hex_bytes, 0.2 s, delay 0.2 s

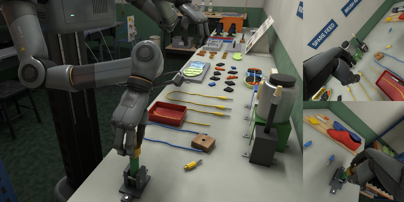R -42 352 438, 0 100 0, -46 0 -89, 32, tips 16 23 123, 26 72 125, 6 70 125, -13 42 57. L 149 182 812, 0 100 0, -76 0 65, 34, tips 17 -22 123, 26 -72 124, 6 -72 124, -13 -40 67. Base. Camera 487, 0 46 89, 100 0 0

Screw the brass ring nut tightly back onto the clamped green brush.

7F87FA8108787B52C788680C80280080080080080080B8018007EB830800800800800800800A4E800800800800800800800800800800800800800800800
